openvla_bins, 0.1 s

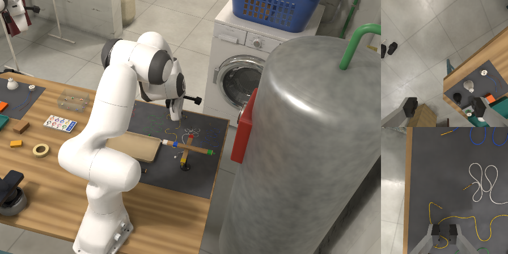R -47 -62 1703, 15 76 63, -11 65 -75, 13. L -803 -472 1760, -3 66 75, 55 64 -54, 80. Camera 1218, 7 -69 -72

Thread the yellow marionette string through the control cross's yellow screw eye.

128 128 131 131 127 129 41 128 128 128 128 128 128 255
